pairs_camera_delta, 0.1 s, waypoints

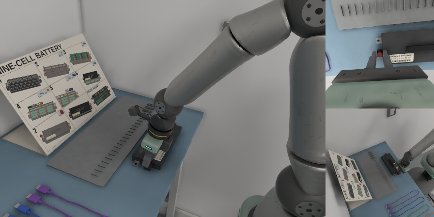R -45 156 750, -27 76 59, 36 -48 80, 20. Camera 1379, 8 -84 -54

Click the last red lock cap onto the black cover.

position x=+2 y=-9 z=-6 rotation rx=+0.0 ry=+0.5 rz=+0.0
